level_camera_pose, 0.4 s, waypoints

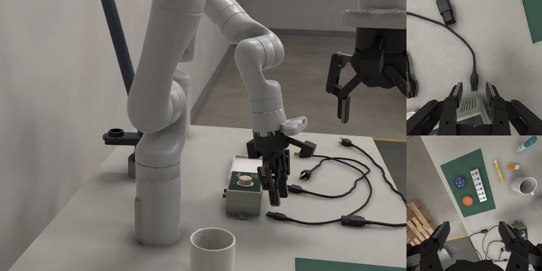R 258 219 740, 5 100 2, -89 4 46, 85. L 179 496 1080, 18 98 -10, -47 0 -88, 44. Camera 561, 1 32 95, 100 -2 0
R564555435505600502411504546085 L545624520518598490453500412044

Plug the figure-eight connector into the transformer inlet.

L547634519
